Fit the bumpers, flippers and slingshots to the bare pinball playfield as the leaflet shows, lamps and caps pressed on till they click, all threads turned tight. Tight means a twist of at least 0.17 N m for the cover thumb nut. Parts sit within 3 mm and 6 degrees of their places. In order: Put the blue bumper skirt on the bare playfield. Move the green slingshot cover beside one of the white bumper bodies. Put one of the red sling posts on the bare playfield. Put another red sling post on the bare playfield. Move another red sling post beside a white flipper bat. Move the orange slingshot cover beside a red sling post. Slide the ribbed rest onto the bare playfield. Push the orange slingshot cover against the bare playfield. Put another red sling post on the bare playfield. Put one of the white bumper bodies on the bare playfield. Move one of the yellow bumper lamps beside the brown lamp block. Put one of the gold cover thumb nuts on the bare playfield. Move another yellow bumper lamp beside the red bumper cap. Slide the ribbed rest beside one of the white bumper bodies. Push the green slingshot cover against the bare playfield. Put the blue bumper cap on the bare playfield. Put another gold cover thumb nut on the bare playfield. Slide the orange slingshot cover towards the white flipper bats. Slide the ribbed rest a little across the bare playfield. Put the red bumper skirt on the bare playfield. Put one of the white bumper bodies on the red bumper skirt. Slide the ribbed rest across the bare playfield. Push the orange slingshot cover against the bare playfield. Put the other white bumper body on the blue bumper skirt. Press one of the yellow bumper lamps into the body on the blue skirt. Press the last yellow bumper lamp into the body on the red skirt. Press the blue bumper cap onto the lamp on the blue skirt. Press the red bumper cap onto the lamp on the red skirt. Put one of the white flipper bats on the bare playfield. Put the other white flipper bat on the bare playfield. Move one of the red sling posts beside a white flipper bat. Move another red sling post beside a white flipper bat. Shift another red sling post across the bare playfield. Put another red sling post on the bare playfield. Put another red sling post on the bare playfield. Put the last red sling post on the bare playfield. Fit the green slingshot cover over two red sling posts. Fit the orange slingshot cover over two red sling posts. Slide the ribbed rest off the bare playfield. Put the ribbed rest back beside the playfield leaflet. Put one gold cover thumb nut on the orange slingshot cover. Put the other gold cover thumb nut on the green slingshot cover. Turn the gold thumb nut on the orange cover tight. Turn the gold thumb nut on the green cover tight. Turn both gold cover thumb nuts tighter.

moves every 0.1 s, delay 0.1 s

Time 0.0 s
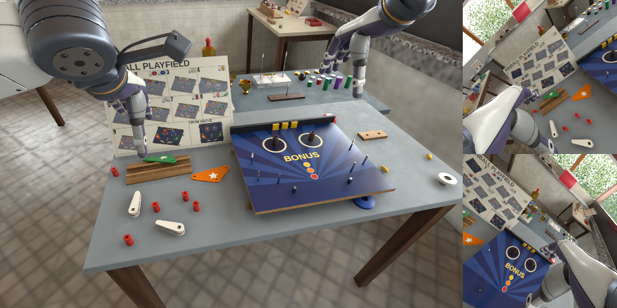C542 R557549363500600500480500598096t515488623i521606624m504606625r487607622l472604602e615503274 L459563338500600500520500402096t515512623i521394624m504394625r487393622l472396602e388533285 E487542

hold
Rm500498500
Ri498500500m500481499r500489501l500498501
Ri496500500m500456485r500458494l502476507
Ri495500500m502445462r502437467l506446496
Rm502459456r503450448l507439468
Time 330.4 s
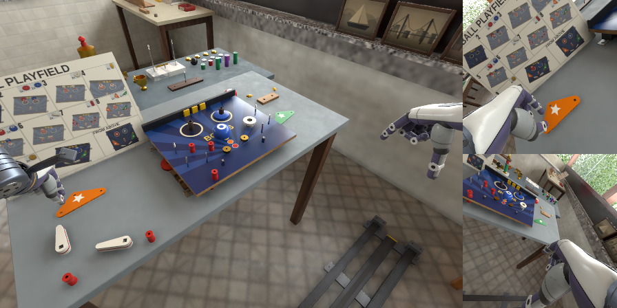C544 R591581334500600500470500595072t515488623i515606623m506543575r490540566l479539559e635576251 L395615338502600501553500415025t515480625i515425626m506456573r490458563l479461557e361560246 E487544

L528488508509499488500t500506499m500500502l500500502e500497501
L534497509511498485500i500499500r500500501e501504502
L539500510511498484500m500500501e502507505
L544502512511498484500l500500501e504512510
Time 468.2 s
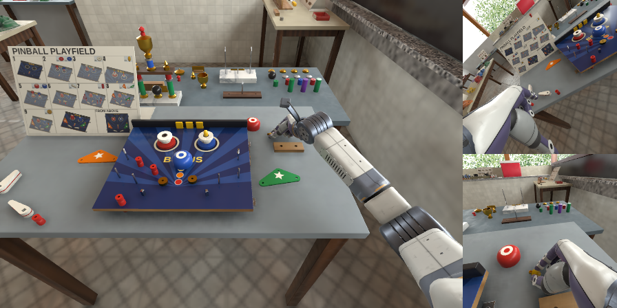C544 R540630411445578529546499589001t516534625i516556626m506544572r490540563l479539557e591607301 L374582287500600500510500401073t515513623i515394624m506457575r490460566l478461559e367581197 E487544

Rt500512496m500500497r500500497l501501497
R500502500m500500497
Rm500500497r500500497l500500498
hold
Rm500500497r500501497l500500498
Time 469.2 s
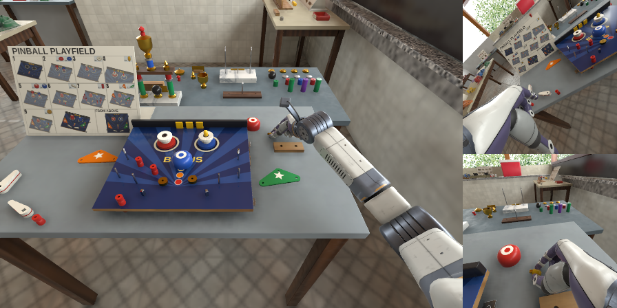C544 R540628410445579528546500589001t515534624i516557626m506544563r490542557l478541551e591607301 L374582287500600500510500401073t515513623i515394624m506457575r490460566l478461559e367581197 E487544

R496460499t501506499i500494498m500500501r500501500l500500501
R489451497m500499502r500500501l500500502
R480449495t502506498m500499503r500500502
R472456493501496496500
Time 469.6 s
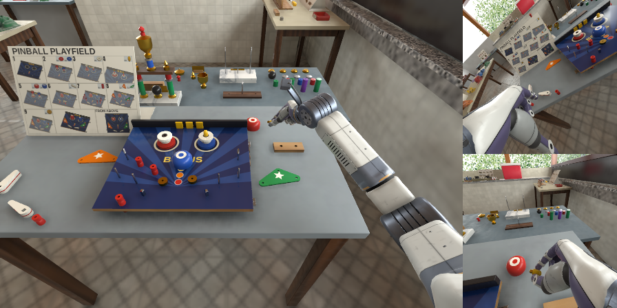C544 R536611410445579529546499589002t515534625i516558626m506544565r490542558l478541553e590602305 L374582287500600500510500401073t515513623i515394624m506457575r490460566l478461559e367581197 E487544

R467466492503491489500e489483518
R465477492505486481500t501508498i501493498
R465485492507483475500t501506498i501494498
R461490491509480472500
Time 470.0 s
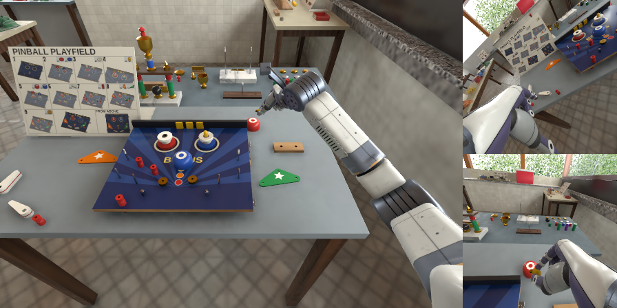C544 R522601406463589526525483595002t516534624i516557626m506544566r490542559l478541553e586596312 L374582287500600500510500401073t515513623i515394624m506457575r490460566l478461559e367581197 E487544

R454494489509479471500t501506499
R448497487509479471500
R443499485509479471500l501499501
R441500484509479471500e466484518
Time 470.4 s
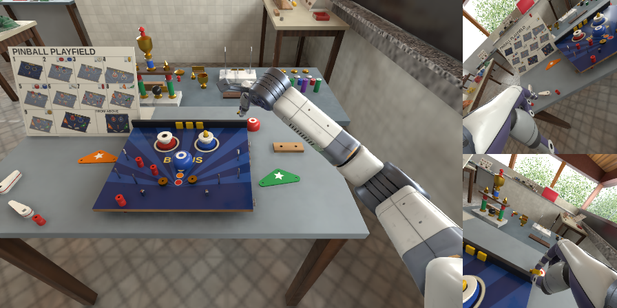C544 R505600402489595529492470595002t516533625i516557626m506544566r490542559l478541553e576591319 L374582287500600500510500401073t515513623i515394624m506457575r490460566l478461559e367581197 E487544

R440500484509479471500
R440500484509479471500
R441501483508480472500
R441501483509480472500
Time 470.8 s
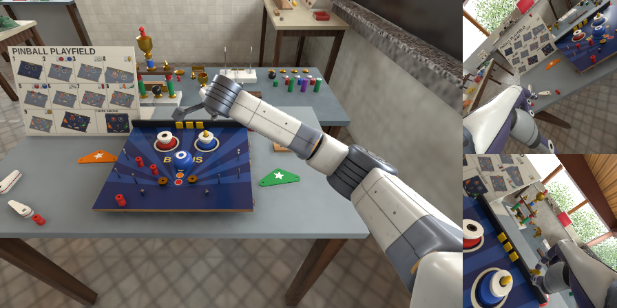C544 R483599397516590541455470584002t516533625i516557626m506544566r490542559l479540554e560585325 L374582287500600500510500401073t515513623i515394624m506457575r490460566l478461559e367581197 E487544

R441502483509479471500e454480507
R442502483509479471500t501508498e452477505
R442502483508479471500t501509497i501493498l500501499
R448506484508481474500t501510497i501491497m500500499r500500499
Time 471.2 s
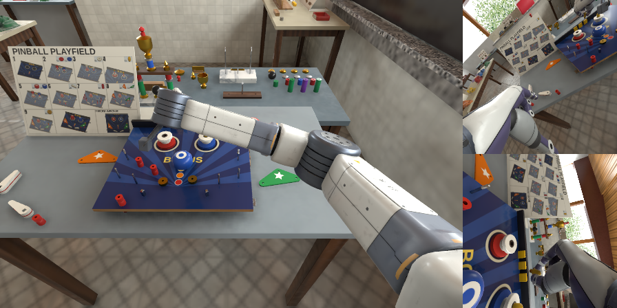C544 R460600391536574558424487564001t516534625i516558626m506544566r490542559l479540554e541577327 L374582287500600500510500401073t515513623i515394624m506457575r490460566l478461559e367581197 E487544

R459512488506485480500t501510497i502490497m500501498r500501498l500501498
R474518492504490487500t501511496i502488496r500501498
R487520496502495494500t501510497i502490497m500501498r500501498
R497516499t501506498i501493498m500500499r500500499
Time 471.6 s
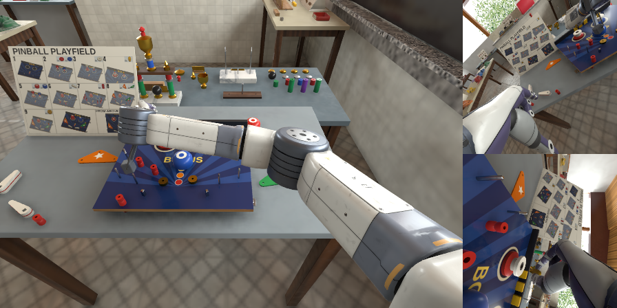C544 R448606388541561568414501551002t516534624i516557626m506545564r490543557l478541552e530576325 L374582287500600500510500401073t515513623i515394624m506457575r490460566l478461559e367581197 E487544

R500509500i501494498m500499501r500500501l501500501
Rm500499502r500499502
Rl501499502
Rm500500502l500499501
hold
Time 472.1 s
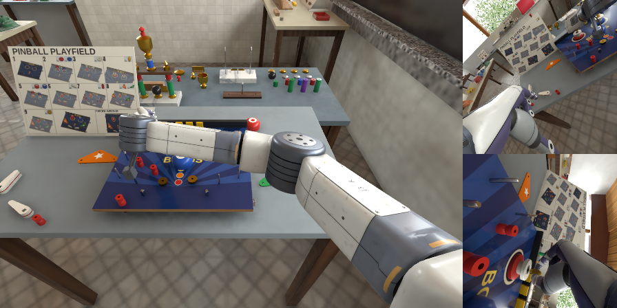C544 R448607388540562568414500551002t516534624i516558626m506544566r490542559l479540553e530577325 L374582287500600500510500401073t515513623i515394624m506457575r490460566l478461559e367581197 E487544

R500501502501500499500
R500501504502500498500
R499501503
R499501501
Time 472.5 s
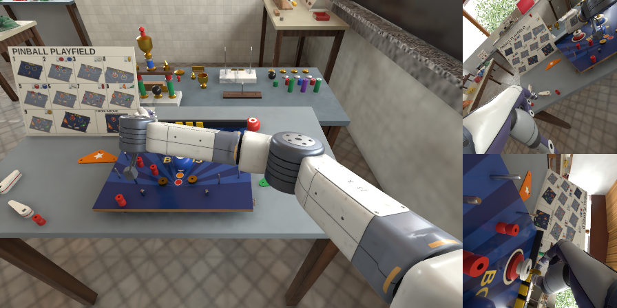C544 R448607389541560569414501551002t516534624i516558626m506544567r490542559l478540553e529577325 L374582287500600500510500401073t515513623i515394624m506457575r490460566l478461559e367581197 E487544

R500503500
R500505500
R500506500e500498501
R500507500e501497501
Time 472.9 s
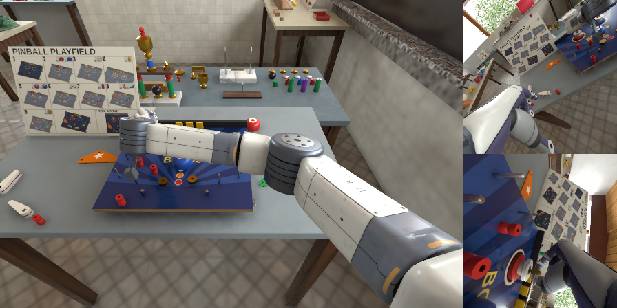C544 R448609389541560569414501551002t516534624i516558626m506544567r490542559l478540553e529577325 L374582287500600500510500401073t515513623i515394624m506457575r490460566l478461559e367581197 E487544

Re500495502
hold
Rr500500501
hold
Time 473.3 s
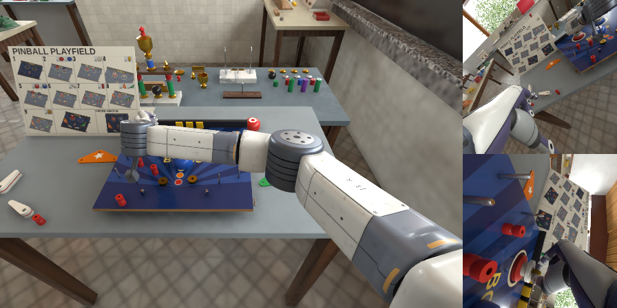C544 R448610389541560569414501551002t517534624i516557626m506544567r490542559l478540553e529576325 L374582287500600500510500401073t515513623i515394624m506457575r490460566l478461559e367581197 E487544

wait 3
R501501501
hold
hold
Rt500503499i500497499
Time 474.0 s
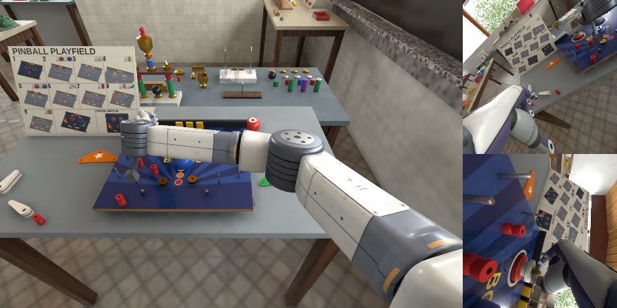C544 R448610389541560569414501551002t517534624i516557626m506544567r490542560l478540553e529576325 L374582287500600500510500401073t515513623i515394624m506457575r490460566l478461559e367581197 E487544

Rt500499500i500499500
Rt500498500i500502500
Rt500496500i500504500
Rt500496500i500504500
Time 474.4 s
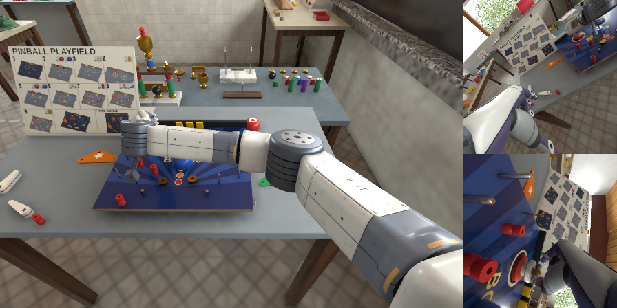C544 R448610389542560569414501551006t517531624i516560626m506544567r490542560l478540553e530576325 L374582287500600500510500401073t515513623i515394624m506457575r490460566l478461559e367581197 E487544

Rt500498500
Rt499500500i499503500m500499503r500500502l500500502
Rm500499505r500500503l500500503
Rm500500505r500501503l500500503
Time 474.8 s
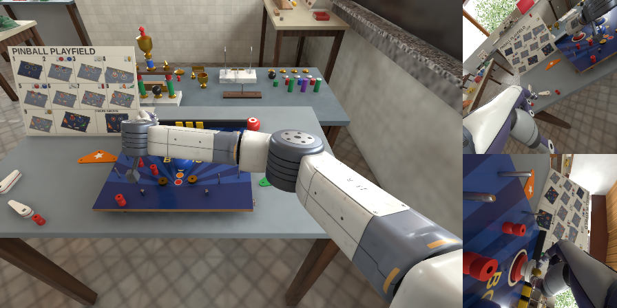C544 R448610389541560569414501551009t516530624i515564626m506543571r490542562l478540556e530576325 L374582287500600500510500401073t515513623i515394624m506457575r490460566l478461559e367581197 E487544

Rt499500500m500499503r500500502
R500497500m500500502r500500502l500500502
R500491500m500500502
R500486500
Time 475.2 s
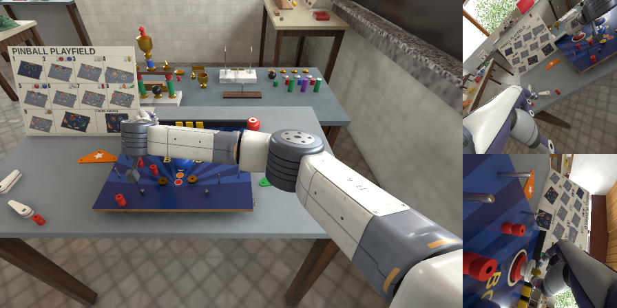C544 R448609389541560569414501551009t515530624i515564626m507543573r490542564l478540558e530576325 L374582287500600500510500401073t515513623i515394624m506457575r490460566l478461559e367581197 E487544

R501485501r500499501
R502488501l501499501
Rr500499501
Rr500499501
